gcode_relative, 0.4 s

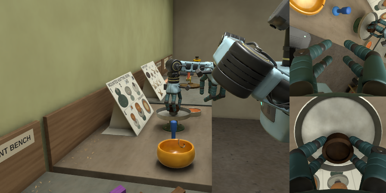R 490 -332 114, 0 0 -100, 28 96 0, 39, tips 19 -27 130, 19 28 131, -19 27 131, -19 -27 131. L 323 -13 263, 27 -46 -85, 42 -74 53, 22, tips 18 19 131, 19 -19 132, -19 -19 131, -19 19 131. Camera 353 934 482, 22 -95 -23, -98 -22 -2

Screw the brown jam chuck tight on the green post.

T1 G91 G1 X0.0 Y0.0 Z-0.3 A0.0 B0.0 C-13.3 S24.3
T2 G91 G1 X0.0 Y0.1 Z0.0
